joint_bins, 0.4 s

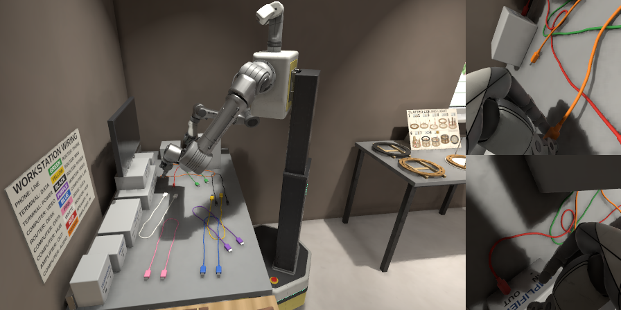R joints 20 18 -28 97 29 -79 -104, 643 -171 116, 71 -16 -68, -41 69 -59, 14, tips 15 29 134, 16 73 136, 7 47 80, -11 43 71. L joints 23 40 -62 93 10 -30 1, 600 180 38, 42 19 -88, -42 91 0, 1, tips 17 -39 134, 17 -63 136, 7 -48 69, -11 -46 61. Torso joints 879. Base. Camera -208 1281 776, 30 -85 -42, -94 -34 1

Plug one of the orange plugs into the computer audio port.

128 128 128 128 128 128 128 36 128 128 128 128 128 128 128 128 128 128 128 128 128 128 129 128 128 127 129 0 128 128 128 128 128 128 128 128 128 128 128 128 128 128 128 128
